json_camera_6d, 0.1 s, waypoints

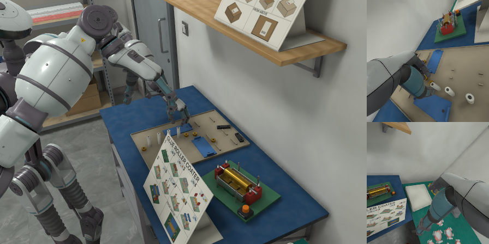R -96 -54 939, 6 83 56, 92 17 -34, 119, tips 21 -14 152, 30 130 154, 6 130 155. L -31 -1 1815, 6 83 55, -92 -17 35, 35, tips 21 -30 154, 30 -86 155, 6 -86 154. Base. Camera 1118, -6 -83 -56
{"right": {"position": [-0.096, -0.054, 0.939], "rotation": [0.377, -0.539, 0.753, 0.924, 0.167, -0.343], "gripper": 0.119, "thumb": [0.021, -0.014, 0.152], "index": [0.030, 0.130, 0.154], "middle": [0.006, 0.130, 0.155]}, "left": {"position": [-0.031, -0.001, 1.815], "rotation": [-0.386, 0.532, -0.754, -0.920, -0.166, 0.354], "gripper": 0.035, "thumb": [0.021, -0.030, 0.154], "index": [0.030, -0.086, 0.155], "middle": [0.006, -0.086, 0.154]}, "base": [0.000, 0.000, 0.000]}

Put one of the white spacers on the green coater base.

{"right": {"position": [-0.097, -0.054, 0.939], "rotation": [0.377, -0.536, 0.755, 0.924, 0.165, -0.344], "gripper": 0.119, "thumb": [0.021, -0.014, 0.152], "index": [0.030, 0.130, 0.154], "middle": [0.006, 0.130, 0.155]}, "left": {"position": [-0.031, 0.007, 1.818], "rotation": [-0.383, 0.532, -0.755, -0.922, -0.167, 0.350], "gripper": 0.028, "thumb": [0.022, -0.038, 0.152], "index": [0.030, -0.080, 0.154], "middle": [0.006, -0.084, 0.154]}, "base": [0.000, 0.000, 0.001]}
